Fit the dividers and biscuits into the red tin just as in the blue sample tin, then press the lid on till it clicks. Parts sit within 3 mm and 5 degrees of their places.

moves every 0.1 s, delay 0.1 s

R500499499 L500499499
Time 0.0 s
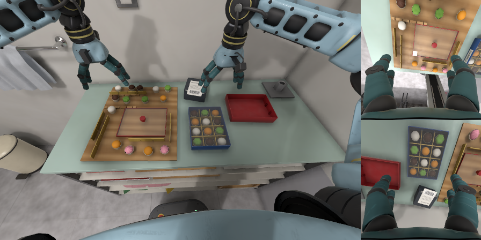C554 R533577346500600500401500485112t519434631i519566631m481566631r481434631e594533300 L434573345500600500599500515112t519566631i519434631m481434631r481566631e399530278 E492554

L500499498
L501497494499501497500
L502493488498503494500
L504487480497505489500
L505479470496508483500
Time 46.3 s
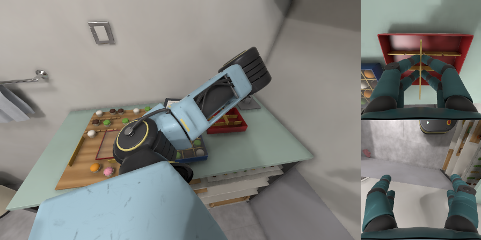C545 R618580221500600500464500593112t519434631i519566631m481566631r481434631e585536152 L556620395499600499599501511000t519506631i519493631m481492631r481506631e535538327 E570544

hold
hold
hold
hold
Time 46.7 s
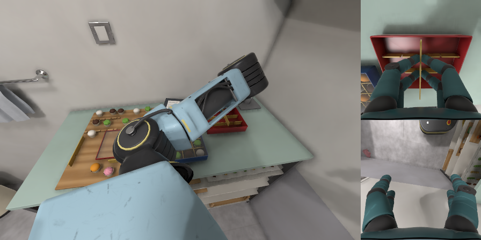C545 R618580221500600500464500593112t519434631i519566631m481566631r481434631e586536153 L557622396500600500600500510000t519506631i519493631m481492631r481506631e535540327 E570544

hold
L500501500496499500500
L501503501493498500500
L500504501493498500500e494520514
L499504501e498517507
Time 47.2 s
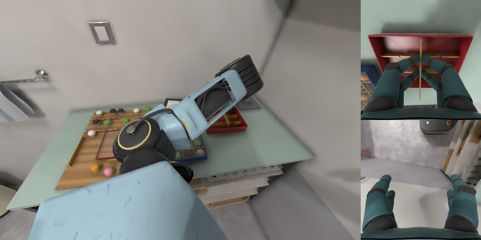C545 R618580221500600500464500593112t519434631i519566631m481566631r481434631e586536153 L558622396500600495599500511000t519506631i519493631m481492631r481506631e534541330 E570544

L499505500e500512502
L500506499
L499506499
L499506500
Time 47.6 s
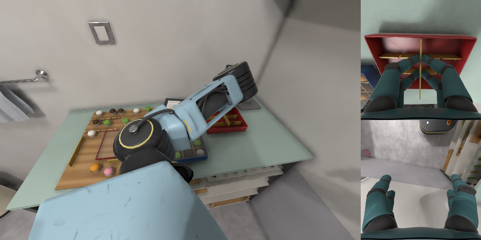C545 R618580221500600500464500593112t519434631i519566631m481566631r481434631e586536153 L558624397500600493599500512000t519506631i519493631m481492631r481506631e533546331 E570544

L499506500503500500500
L499506499506500500500
L499504498507500501500
L499502498
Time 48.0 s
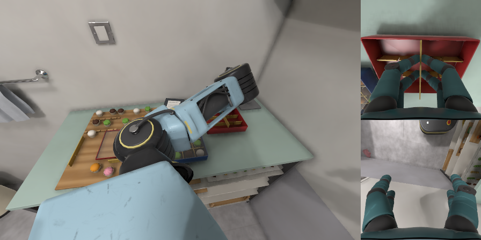C545 R618580221500600500464500593112t519434631i519566631m481566631r481434631e586536152 L558627397500600496599500512000t519506631i519493631m481492631r481506631e534546330 E570544

hold
L499500499501500500500
hold
hold
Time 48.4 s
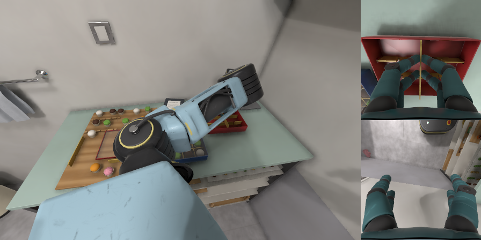C545 R618580221500600500464500593112t519434631i519566631m481566631r481434631e586536153 L558627397500600500599500512000t519506631i519493631m481492631r481506631e536546328 E570544

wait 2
L499500499
L499502499
L499505499
L499508499
L499510499
